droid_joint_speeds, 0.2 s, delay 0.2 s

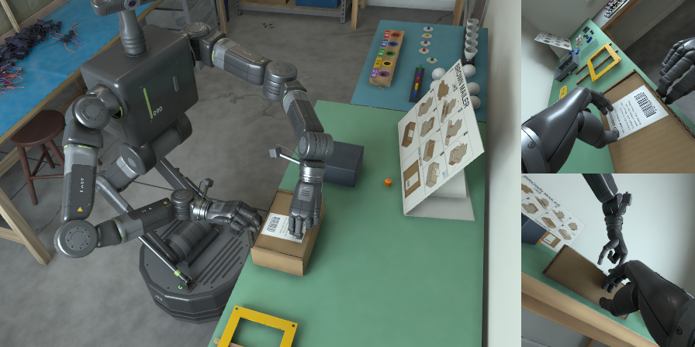R joints 43 49 -85 119 -53 -60 105, 477 -113 840, 76 21 -62, 60 15 79, 15, tips 15 32 125, 24 61 126, 6 62 126, -10 40 66, -21 39 60. L joints 86 2 -81 46 99 -60 -36, 606 -79 893, -1 1 -100, -29 96 2, 36, tips 15 -21 124, 24 -72 125, 6 -73 125, -10 -40 67, -22 -39 60. Torso joints 261. Base. Camera 1013 -687 1825, -46 54 -70, 81 58 -9

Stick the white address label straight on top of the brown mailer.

[0.00, 0.00, 0.00, 0.00, 0.00, 0.01, 0.00, 0.85, 0.000, 0.000, 0.000, 0.000, 0.000, 0.000, 0.000, 0.000, 0.000, 0.000, 0.000, 0.000, 0.000, 0.000, 0.000, -0.03, 0.16, -0.10, 0.46, -0.12, 0.11, 0.33, 0.62, 0.000, 0.000, 0.000, 0.000, 0.000, 0.000, 0.000, 0.000, 0.000, 0.000, 0.000, 0.000, 0.000, 0.000, 0.000, -0.001, 0.000, 0.000, 0.00]
